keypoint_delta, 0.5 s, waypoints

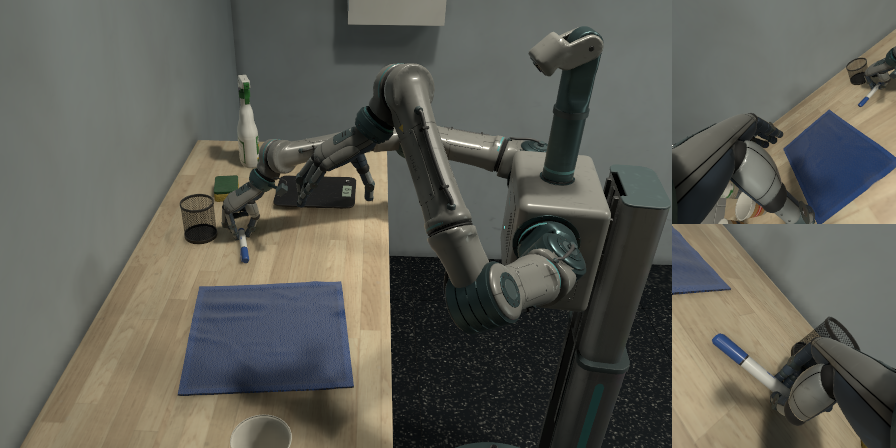R -236 859 1328, 0 100 -1, -97 0 -24, 11, tips 15 33 122, 23 60 122, 6 60 123, -8 30 75, -17 31 66. L -1 538 955, 0 100 0, 100 0 1, 93, tips 15 10 122, 21 -103 119, 4 -105 123, -13 -106 119, -28 -102 98. Camera 874, 0 53 85, 100 0 0

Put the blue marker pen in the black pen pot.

R500488499487500500510500505t502522491i499489497m499488494r500498493l501499493 L500500500
